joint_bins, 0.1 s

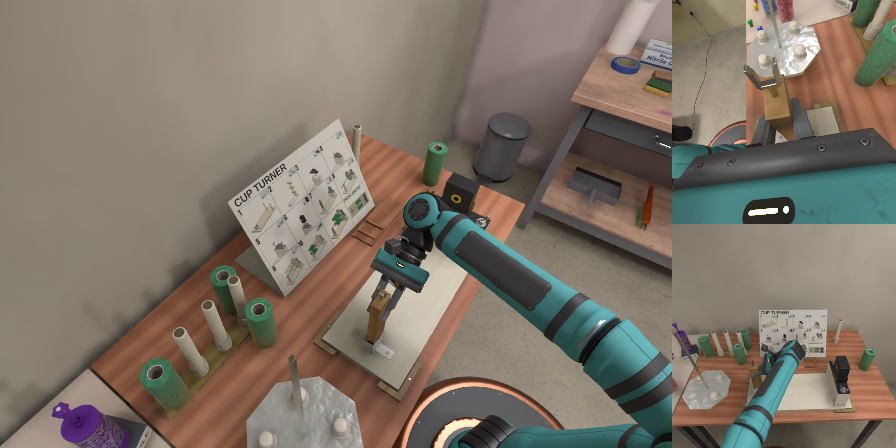R joints 39 -19 120 49 101 68, 417 -76 181, 23 77 -59, 96 -29 0, 22. Base. Camera 383 360 948, 19 -63 -76, -95 -31 2

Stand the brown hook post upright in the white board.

128 128 129 128 127 128 0 128 128 128
